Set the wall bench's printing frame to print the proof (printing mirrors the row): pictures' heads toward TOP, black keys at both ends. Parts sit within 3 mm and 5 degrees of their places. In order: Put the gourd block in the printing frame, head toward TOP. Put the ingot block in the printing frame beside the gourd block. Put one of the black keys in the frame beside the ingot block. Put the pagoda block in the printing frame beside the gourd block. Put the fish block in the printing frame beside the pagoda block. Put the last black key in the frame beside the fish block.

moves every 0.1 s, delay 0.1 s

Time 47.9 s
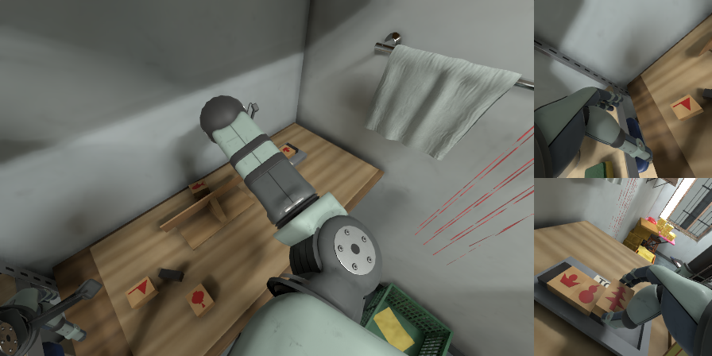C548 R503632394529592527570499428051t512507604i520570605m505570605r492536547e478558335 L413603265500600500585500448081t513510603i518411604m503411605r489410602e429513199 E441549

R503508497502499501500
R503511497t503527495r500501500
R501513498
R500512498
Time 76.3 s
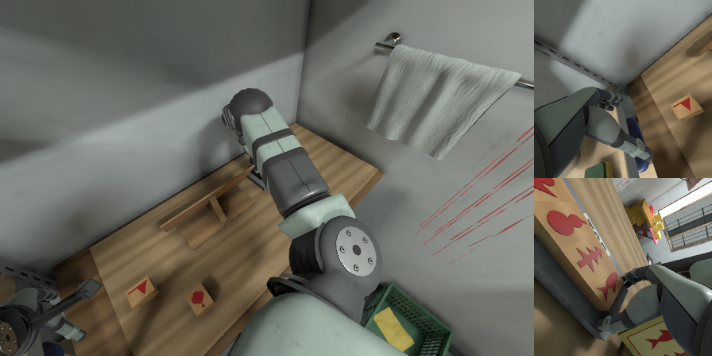C548 R491643381488598486571499430071t512497604i520581605m505580605r492535551e490558343 L413603265500600500585500448081t513510603i518411604m503411605r489410602e429513199 E441549

hold
R500494499r500499503
R500486498
R504474494
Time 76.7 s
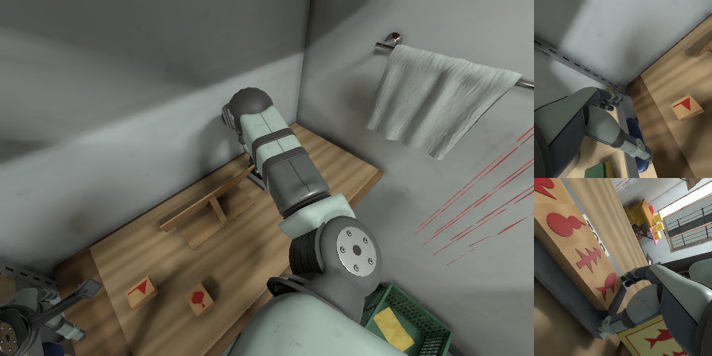C548 R491642381488598486571499430073t512496604i520581605m505582605r492534555e490558342 L413603265500600500585500448081t513510603i518411604m503411605r489410602e429513199 E441549

R510460488
R520458479
R532466468
R538474462
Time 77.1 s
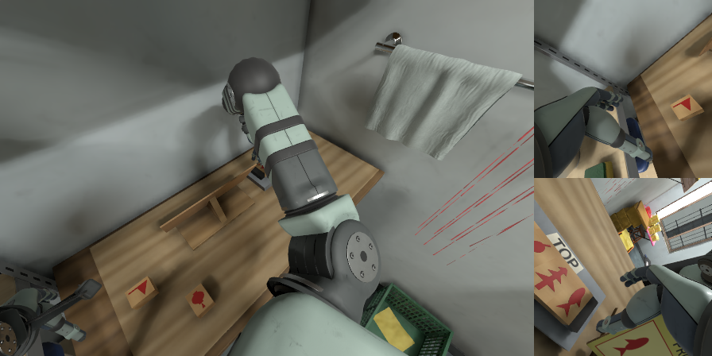C548 R497626374487598486571499430073t512496604i520581605m505582605r492534555e493543338 L413604265500600500585500448081t513510603i518411604m503411605r489410602e429513199 E441549

R538478461e522460478
R532483467e517469479
R521488477
R511493487
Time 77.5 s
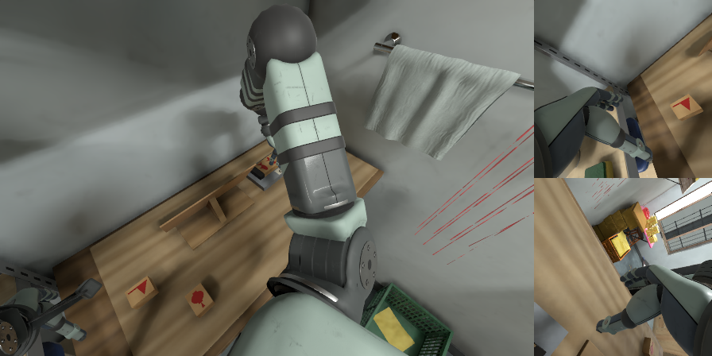C548 R511618360487598486571499430073t512496604i520581605m505582605r492534555e502525329 L413604266500600500585500448081t513510603i518411604m503411605r489410602e428513200 E441549

R504497495
hold
hold
hold
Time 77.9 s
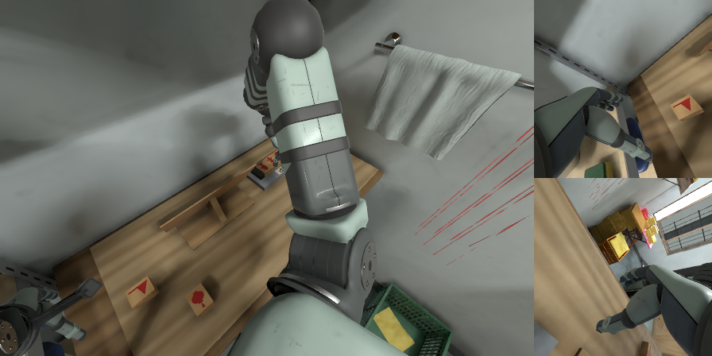C548 R513617358488598485571499430073t512496604i520581605m505582605r492534555e504523326 L413604266500600500585500448081t513510603i518411604m503411605r489410602e428513200 E441549

hold
hold
hold
hold
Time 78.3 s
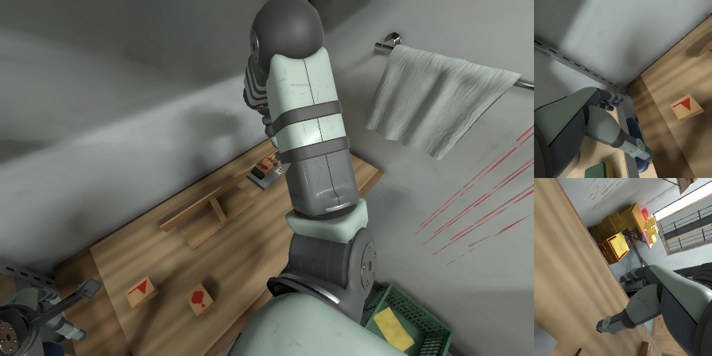C548 R513617358488598485571499430073t512496604i520581605m505582605r492534555e504523326 L413604266500600500585500448081t513510603i518411604m503411605r489410602e428513200 E441549

hold
hold
hold
hold
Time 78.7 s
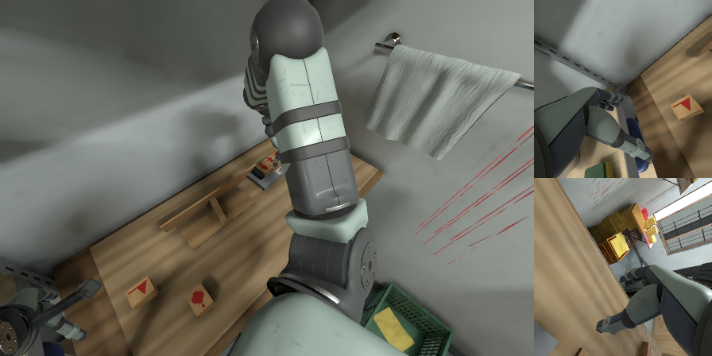C548 R513617358488598485571499430073t512496604i520581605m505582605r492534555e504523326 L413604266500600500585500448081t513510603i518411604m503411605r489410602e428513199 E441549

hold
hold
hold
hold
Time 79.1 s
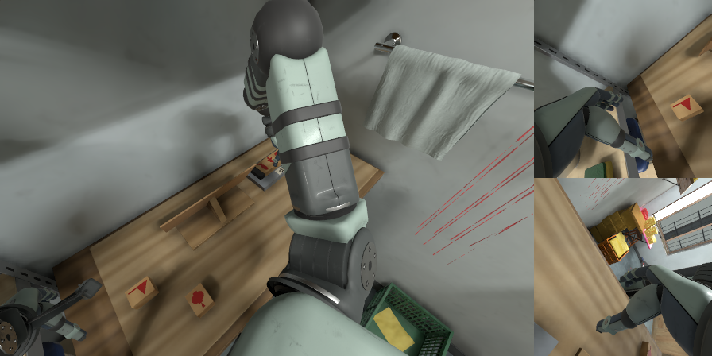C548 R513617358488598485571499430073t512496604i520581605m505582605r492534555e504523326 L413604266500600500585500448081t513510603i518411604m503411605r489410602e428513200 E441549

done
